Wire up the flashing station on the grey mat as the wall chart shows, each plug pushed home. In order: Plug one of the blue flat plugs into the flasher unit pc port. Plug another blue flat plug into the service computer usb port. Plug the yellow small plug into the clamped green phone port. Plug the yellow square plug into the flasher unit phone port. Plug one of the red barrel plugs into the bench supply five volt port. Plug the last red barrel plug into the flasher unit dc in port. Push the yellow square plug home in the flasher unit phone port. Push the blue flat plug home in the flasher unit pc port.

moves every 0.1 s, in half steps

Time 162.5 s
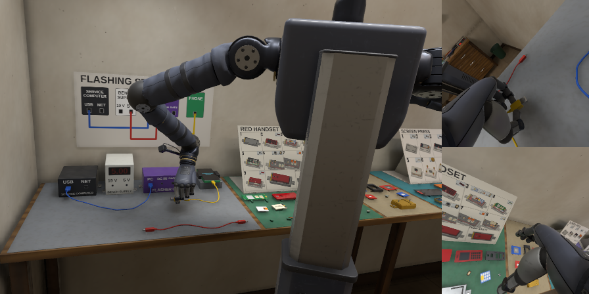C516 R626559550500600500519500598096t515488623i521606624m504606625r487607622l472604602e694520489 L473630508498600500506500600004t518467607i518441608m507455563r490457556l478458551e446534482

L500500510500530500500
L500500508500530500500
L498500508500530502500
L498500508500528502500
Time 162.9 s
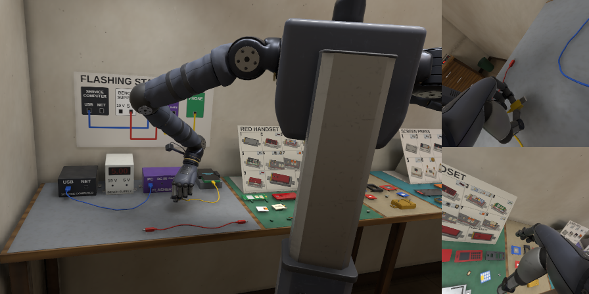C516 R626559550500600500519500598096t515488623i521606624m504606625r487607622l472604602e694520489 L473630510498600500528500596004t518467607i518441608m507455563r490457556l478458551e447536484

L500498508500528500500
L500498506500528500500
L500500506500528500500
L500502506502528500500
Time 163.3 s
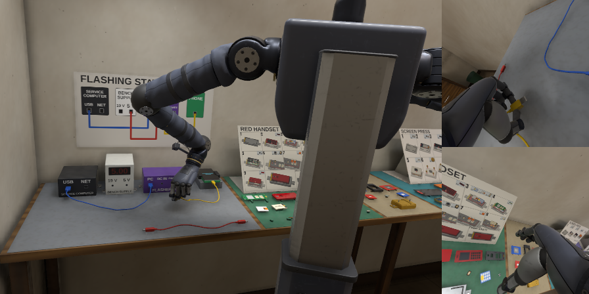C516 R626559550500600500519500598096t515488623i521606624m504606625r487607622l472604602e694520489 L473630512498600501548500588004t518467607i518441608m507455563r490457556l478458551e448536485

L498500506502528502500
L498500506500526502500
L500500506500526500500t501483490i504517488
L500500504500526500500
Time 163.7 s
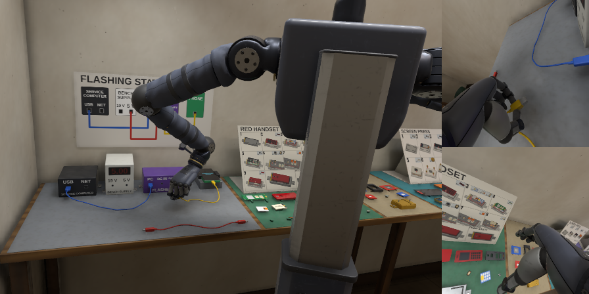C516 R626559550500600500519500598096t515488623i521606624m504606625r487607622l472604602e694520489 L472630513498600502565500576004t518467607i518441608m507455563r490457556l478458551e448537485

L498500506500524500500
L498502506500524500500
L498500504502524500500
L498500504502522502500
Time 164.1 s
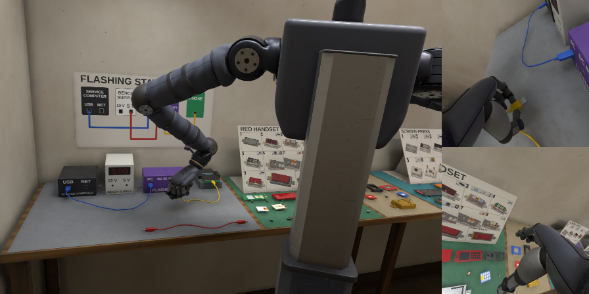C516 R626559550500600500519500598096t515488623i521606624m504606625r487607622l472604602e694520489 L472630514498600503577500564004t518467607i518441608m507455563r490457556l478458551e448536486

L498502504500522502500
L502502504500522500500
L500500502500520500500
L498500502500518500500
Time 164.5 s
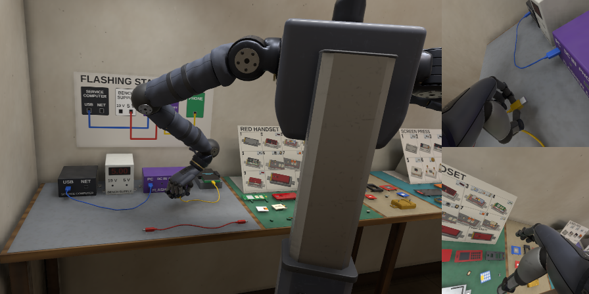C516 R626559550500600500519500598096t515488623i521606624m504606625r487607622l472604602e694520489 L472630515498600503586500550004t518467607i518441608m507455563r490457556l478458551e448536486

L500502502500518500500
L500502502500518500500
L500500504502516500500
L500500502500516500500
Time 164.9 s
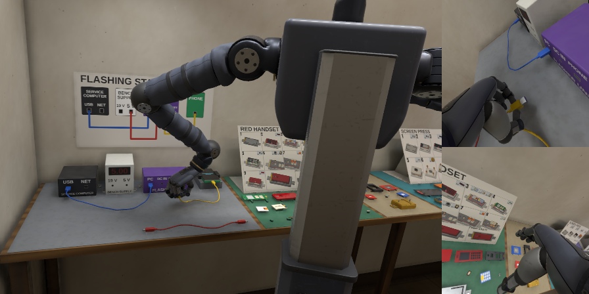C516 R626559550500600500519500598096t515488623i521606624m504606625r487607622l472604602e694520489 L472631516499600504593500537004t518467607i518441608m507455563r490457556l478458551e447535485

L500500500500516500500
L498500502500512500500
L498500502500506500500
hold
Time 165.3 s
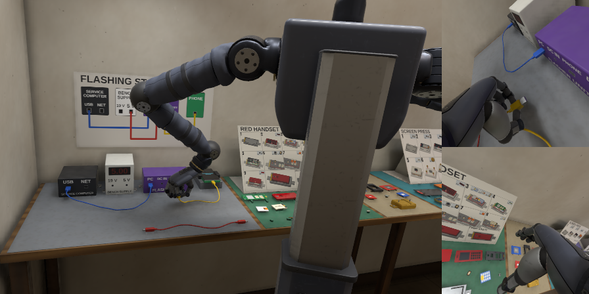C516 R626559550500600500519500598096t515488623i521606624m504606625r487607622l472604602e694520489 L471631516499600504595500530004t518467607i518441608m507455563r490457556l478458551e447534485

hold
hold
L498500508500502500500
L495500518
L493500528502502500500
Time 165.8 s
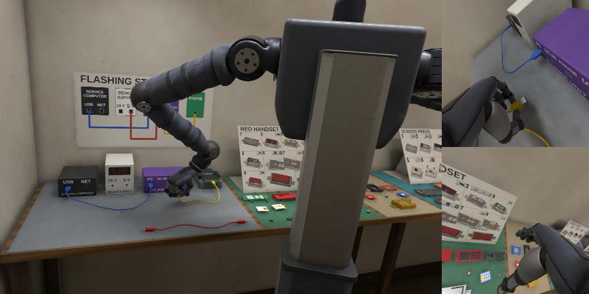C516 R626559550500600500519500598096t515488623i521606624m504606625r487607622l472604602e694520489 L471631518499600504596500529004t518467607i518441608m507455563r490457556l478458551e447535486

L491500534
L491500536500502502500
L491500536500504502500
L491500538502504500500
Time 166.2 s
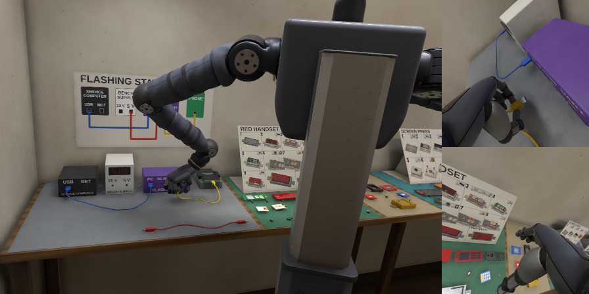C516 R626559550500600500519500598096t515488623i521606624m504606625r487607622l472604602e694520489 L469631526498600504596501527004t518467607i518441608m507455563r490457556l478458551e448536488

L489498538
L489498536500502500500
L491500534500504500500
L491500528
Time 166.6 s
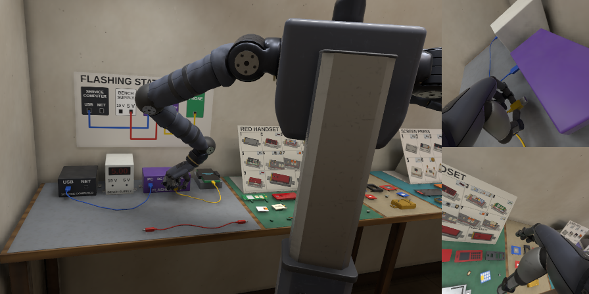C516 R626559550500600500519500598096t515488623i521606624m504606625r487607622l472604602e694520489 L466631534499600504597500525004t518467607i518441608m507455563r490457556l478458551e450537490

L493500522502502500500
L496500512
hold
hold
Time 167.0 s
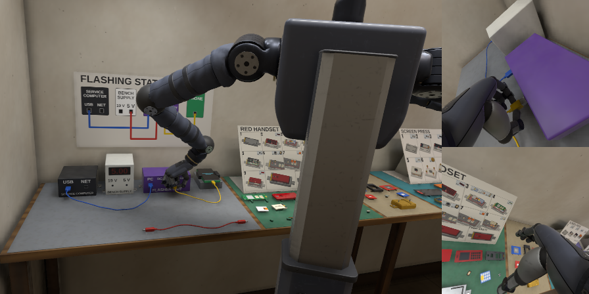C516 R626559550500600500519500598096t515488623i521606624m504606625r487607622l472604602e694520489 L465631537499600505597500524004t518467607i518441608m507455563r490457556l478458551e450537491

Lt500483491i504518487
hold
hold
hold
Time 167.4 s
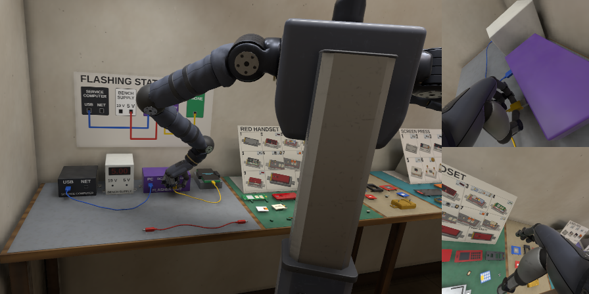C516 R626559550500600500519500598096t515488623i521606624m504606625r487607622l472604602e694520489 L465631537499600505597500524003t516467607i519441608m507455563r490457556l478458551e450537491

hold
L502500500500496502500
L502498502500494502500
L500498504500492502500
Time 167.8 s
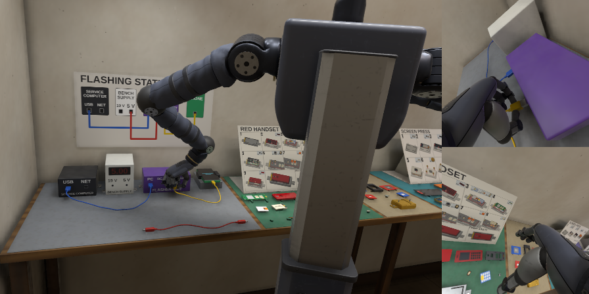C516 R626559550500600500519500598096t515488623i521606624m504606625r487607622l472604602e694520489 L465631537498600505596501526003t516467607i519441608m507455563r490457556l478458551e451537491

L500498504500488504500
L502498502500488504500
L502500502500490502500
L500500502500490502500
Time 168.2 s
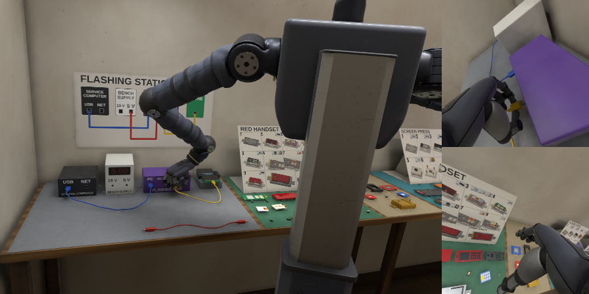C516 R626559550500600500519500598096t515488623i521606624m504606625r487607622l472604602e694520489 L465631538495600505594503534003t516467607i519441608m507455563r490457556l478458551e452539492

L500498502498492502500
hold
Lt504483491
hold
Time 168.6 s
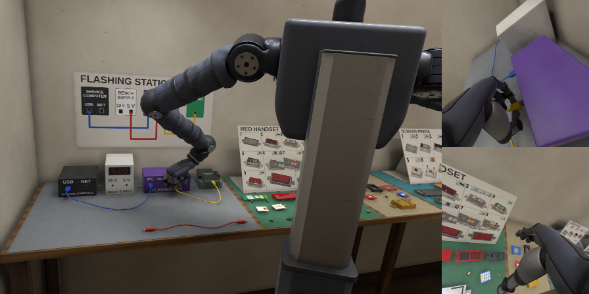C516 R626559550500600500519500598096t515488623i521606624m504606625r487607622l472604602e694520489 L465630538494600504593504538003t516467607i519441608m507455563r490457556l478458551e453540493

hold
hold
hold
hold
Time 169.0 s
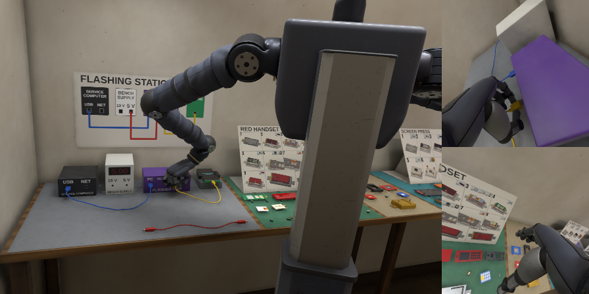C516 R626559550500600500519500598096t515488623i521606624m504606625r487607622l472604602e694520489 L465630538494600504593504538004t517467607i519441608m507455563r490457556l478458551e453540493

hold
L500500502
hold
L500500502
L500500504
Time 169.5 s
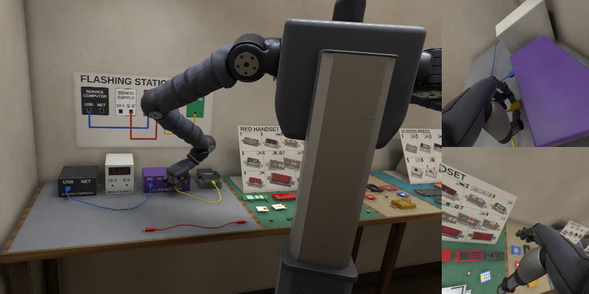C516 R626559550500600500519500598096t515488623i521606624m504606625r487607622l472604602e694520489 L465631538494600504593504538004t517467607i519441608m507455563r490457556l478458551e453540493

L498500504
hold
L498500502
hold
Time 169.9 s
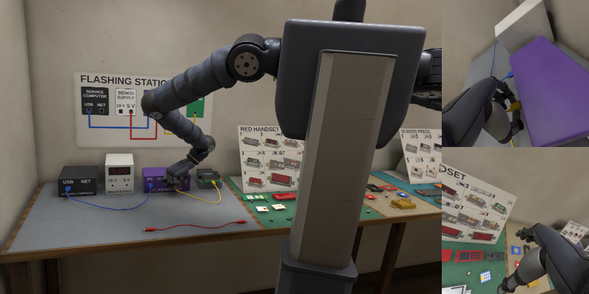C516 R626559550500600500519500598096t515488623i521606624m504606625r487607622l472604602e694520489 L465631539494600504593504538004t517467607i519441608m507455563r490457556l478458551e453540493

L500498504
L498498504
hold
hold
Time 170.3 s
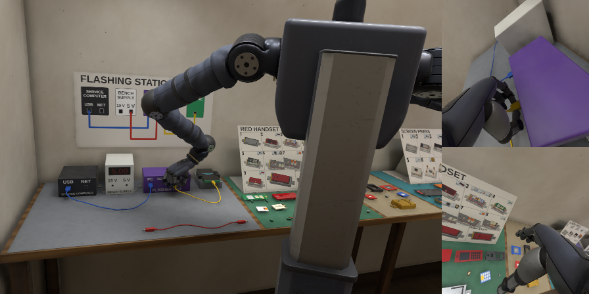C516 R626559550500600500519500598096t515488623i521606624m504606625r487607622l472604602e694520489 L465631539494600504593504537004t517467607i519441608m507455563r490457556l478458551e453540493

L498500504
L498500506
L498498508
L498498508
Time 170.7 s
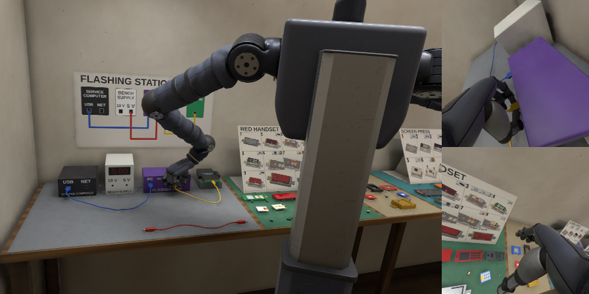C516 R626559549500600500519500598096t515488623i521606624m504606625r487607622l472604602e694520489 L465631540494600504593504538004t517467607i519441608m507455563r490457556l478458551e454541494

L498500508
L498500508
L498498508
L496498510
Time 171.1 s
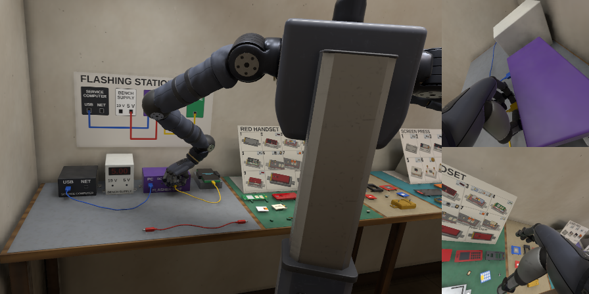C516 R626559549500600500519500598096t515488623i521606624m504606625r487607622l472604602e694520489 L464631540494600503593504538004t517467607i519441608m507455563r490457556l478458551e454541494

L496498510
L498498510
L498498510
L496498510
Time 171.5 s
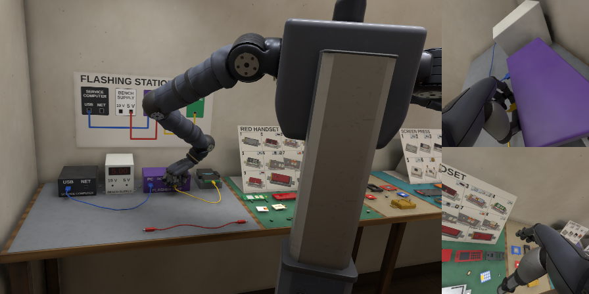C516 R626559549500600500519500598096t515488623i521606624m504606625r487607622l472604602e694520489 L464631541494600503593504538004t516467607i519441608m507455563r490457556l478458551e454541494

L496498512
hold
hold
L498498514
hold
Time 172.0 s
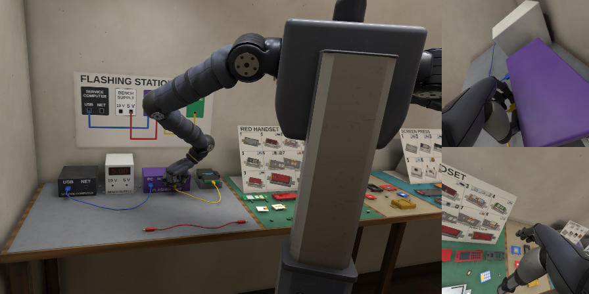C516 R626559549500600500519500598096t515488623i521606624m504606625r487607622l472604602e694520489 L464631541494600503593504538004t515467607i519441608m507455563r490457556l478458551e454541494

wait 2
L498498510502500500500
hold
L498498512t506483491
L498498512
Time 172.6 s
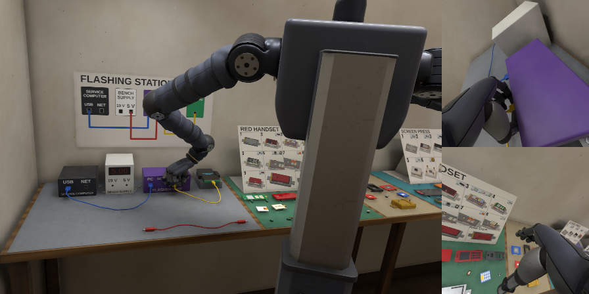C516 R626559549500600500519500598096t515488623i521606624m504606625r487607622l472604602e694520489 L464631542494600504593504538004t515467607i519441608m507455563r490457556l478458551e454541494

L498498512
L496498512
L496498514
hold
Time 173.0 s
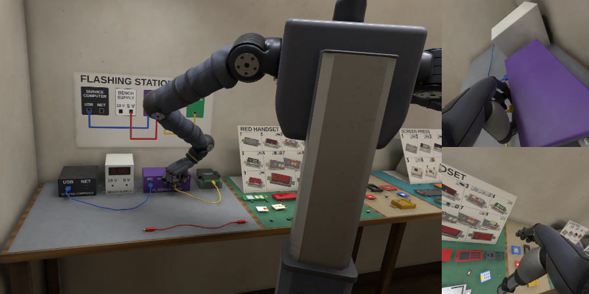C516 R626559549500600500519500598096t515488623i521606624m504606625r487607622l472604602e694520489 L464631542494600504593504538004t516467607i519441608m507455563r490457556l478458551e454541495

hold
L498498512
hold
L498498514
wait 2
L500500506
L498498508
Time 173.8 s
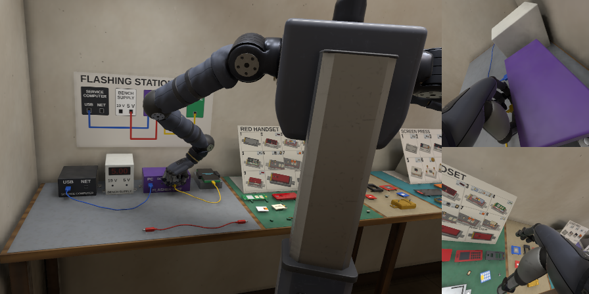C516 R626559549500600500519500598096t515488623i521606624m504606625r487607622l472604602e694520489 L464631542494600504593504538004t516467607i519441608m507455563r490457556l478458551e454541495

hold
L500498506
L500498504
L500498502
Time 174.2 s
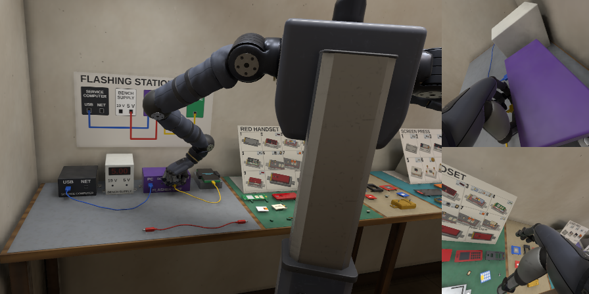C516 R626559549500600500519500598096t515488623i521606624m504606625r487607622l472604602e694520489 L464631542494600504593504537004t516467607i519442608m507455563r490457556l478458551e454541495

hold
L502498500
L502498498
L502498496
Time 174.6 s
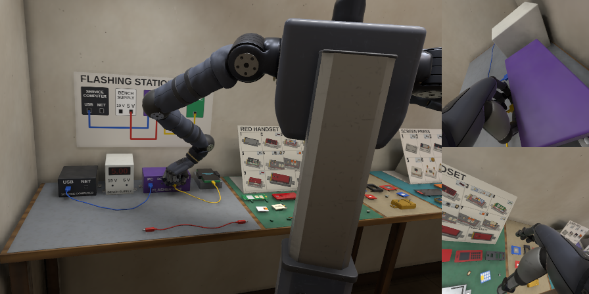C516 R626559550500600500519500598096t515488623i521606624m504606625r487607622l472604602e694520489 L464631542494600504593504537004t517467607i519442608m507455563r490457556l478458551e454541494

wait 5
Lt502491496i501509494
Lt499500500i500501500
Lt500502500i500499500
Lt500503500i500497500
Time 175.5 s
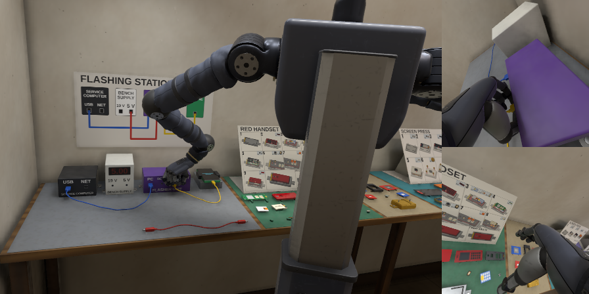C516 R626559550500600500519500598096t515488623i521606624m504606625r487607622l472604602e694520489 L464630542494600504593504538005t517468607i518441608m507455563r490457556l478458551e454541494

Lt500504500i500496500
Lt500505500i500493500m500501503r500501502l500501501
Lt500503499i499495499m500501506r500503503l501503503
Lt500501499m500500506r500502506l500501504
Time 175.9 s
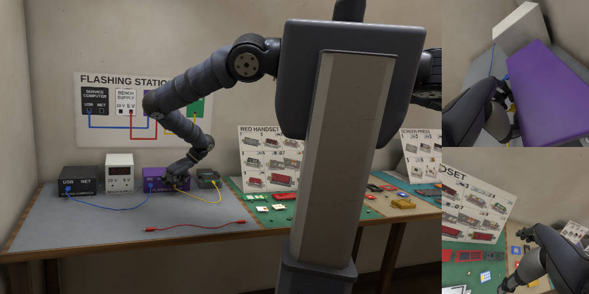C516 R626559550500600500519500598096t515488623i521606624m504606625r487607622l472604602e694520489 L464630542494600504593504538013t517473607i518434608m507456566r490459558l478460552e454541494

Li499499500m500500506r500501504l500501503
Lm500501505r500500503l500499504
Lm500501504r500500502
Lr500500502
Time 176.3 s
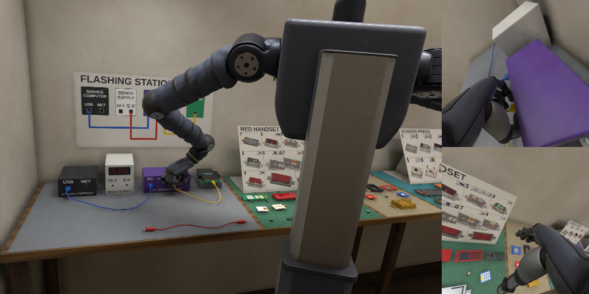C516 R626559550500600500519500598096t515488623i521606624m504606625r487607622l472604602e694520489 L464630542494600504593504538013t517473606i517433608m507457573r490460563l478460557e454541494

Lr500500502l500500501
Lr500500502
Lr500500502l501501502
L500496498
L500488496
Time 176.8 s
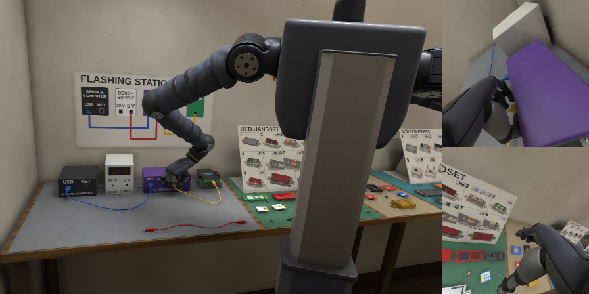C516 R626559550500600500519500598096t515488623i521606624m504606625r487607622l472604602e694520489 L464630541494600504593504538013t517473606i517433608m507457574r490460566l479460560e454540494

L500482492500498498500
L502478490
L502478490500500498500
L502480488500498498500
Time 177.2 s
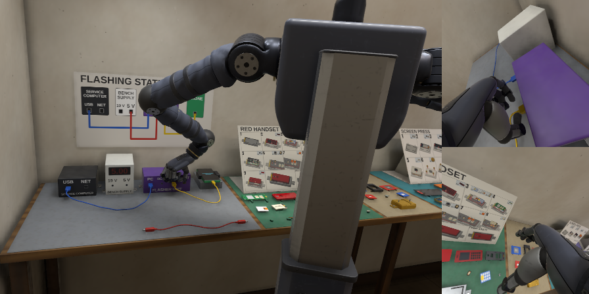C516 R626559550500600500519500598096t515488623i521606624m504606625r487607622l472604602e694520489 L464625539495600504592503538013t517473606i517433608m507457574r490460566l479460560e451537493

L502484486500498498500
L502488484500498498500
L503492480500494498500
L501494474500490498500
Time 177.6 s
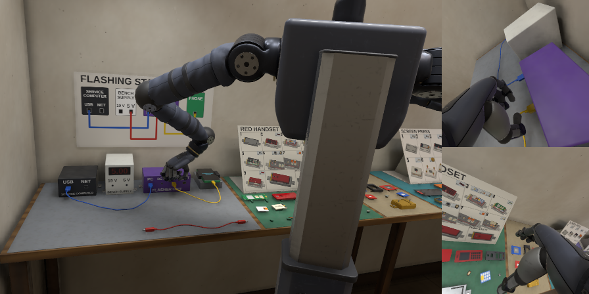C516 R626559550500600500519500598096t515488623i521606624m504606625r487607622l472604602e694520489 L465623535496600504591501542013t517473606i517433608m507457574r490460566l479460560e449534491

L499494470500486500500
L499496466502482500500
L497496462502478500500
L495496458500474500500
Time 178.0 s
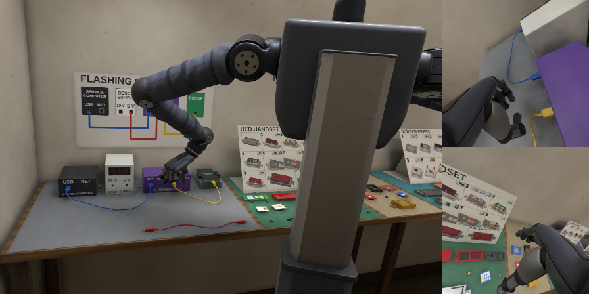C516 R626559550500600500519500598096t515488623i521606624m504606625r487607622l472604602e694520489 L465622527496600505584501555013t517473606i517433608m507457574r490460566l479460560e447532489

L493496454500470500500
L493496452502466500500
L493496450502464500500
L491496448502464500500
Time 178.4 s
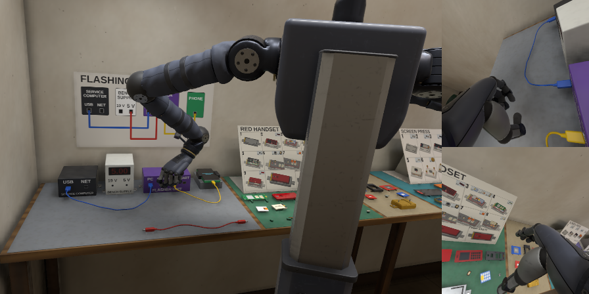C516 R626559550500600500519500598096t515488623i521606624m504606625r487607622l472604602e694520489 L463621516494600505566500575013t517473606i517433608m507457574r490460566l479460560e444527486

L492498446500464500500
L491498448500464500500
L493498450500466500500
L493500452500468502500
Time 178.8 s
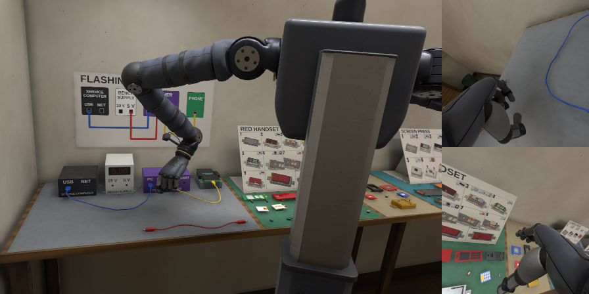C516 R626559550500600500519500598096t515488623i521606624m504606625r487607622l472604602e694520489 L461621505492600504544500590013t517473606i517433608m507457574r490460566l479460560e441521483

L493502454500470502500
L495504454500472500500
L495506454500472500500
L493508456500472502500
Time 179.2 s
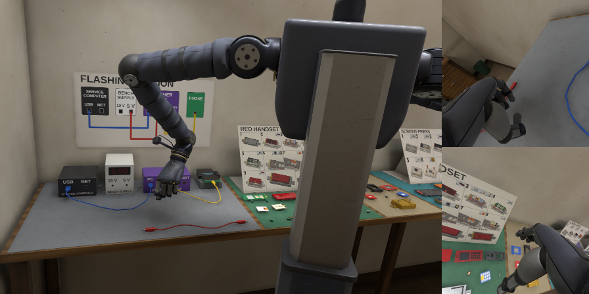C516 R626559550500600500519500598096t515488623i521606624m504606625r487607622l472604602e694520489 L460622495490599502523500597013t517473606i517433608m507457574r490460566l479460560e440516481

L493510458500474502500
L495512460500474500500
L497512460500474500500
L495514460500476502500
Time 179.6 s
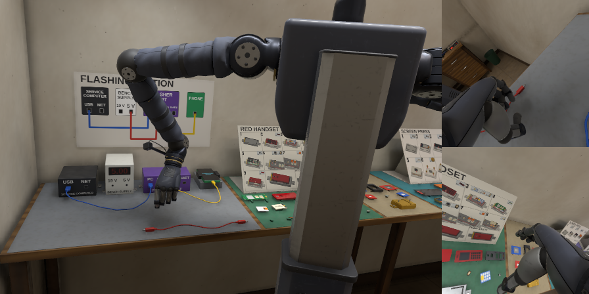C516 R626559550500600500519500598096t515488623i521606624m504606625r487607622l472604602e694520489 L459624487489599501505500600013t517473606i517433608m507457574r490460566l479460560e439512480

L495516462500478502500
L495516464500478502500
L497516466500478502500
L497516468500480500500
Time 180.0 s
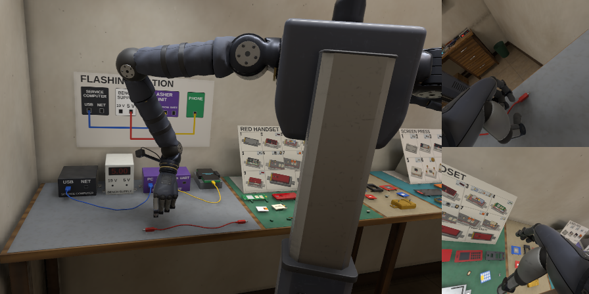C516 R626559550500600500519500598096t515488623i521606624m504606625r487607622l472604602e694520489 L458628477487599498486500599013t517473606i517433608m507457574r490460566l479460560e439512480

L497514472500482500500
L497514472500482502500
L499514474500484502500
L499512478500486500500
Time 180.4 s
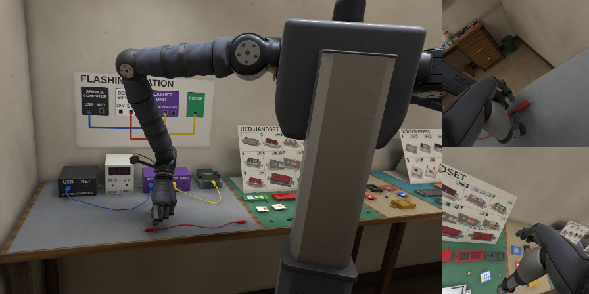C516 R626559550500600500519500598096t515488623i521606624m504606625r487607622l472604602e694520489 L458631472486599497474500596013t517473606i517433608m507457574r490460566l479460560e438512479

L498508484500490500500
L500504492
hold
hold
hold
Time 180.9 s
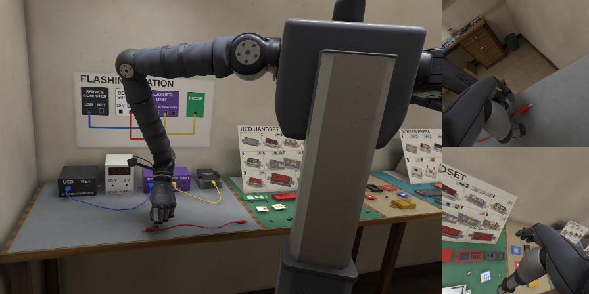C516 R626559550500600500519500598096t515488623i521606624m504606625r487607622l472604602e694520489 L458632470486599496471499596013t517473606i517433608m507457574r490460566l479460560e438512479

L496508500
L492518498
L494520498498500498500
L496520500
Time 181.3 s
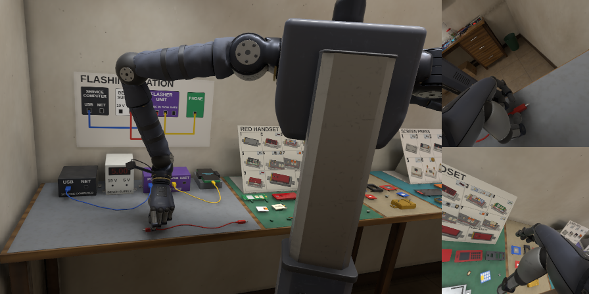C516 R626559550500600500519500598096t515488623i521606624m504606625r487607622l472604602e694520489 L457635470487599496471500596013t517473606i517433608m507457574r490460566l479460560e439515478

L500518500
L502514500
L502510500
L500508500
